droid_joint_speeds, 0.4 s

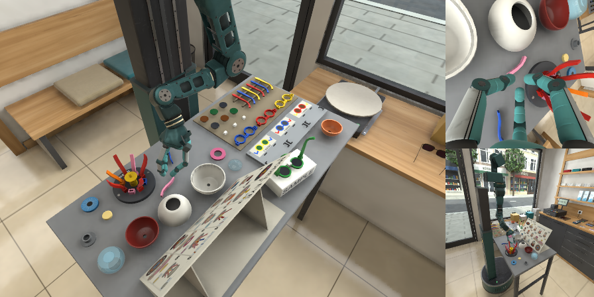R joints 101 -26 117 39 -92 30, 142 -236 54, 14 -57 -81, -80 -54 25, 19, tips 0 -18 153, 15 9 153, -15 9 152. Torso joints 826. Base. Camera 617 -502 759, -43 49 -75, 75 67 1

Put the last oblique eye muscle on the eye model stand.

[0.15, -0.12, -0.21, 0.06, 0.23, -0.81, 0.87, 0.000, 0.000, 0.000, 0.000, 0.000, 0.000, 0.000, 0.000, 0.000, 0.000, 0.000, 0.000, 0.000]
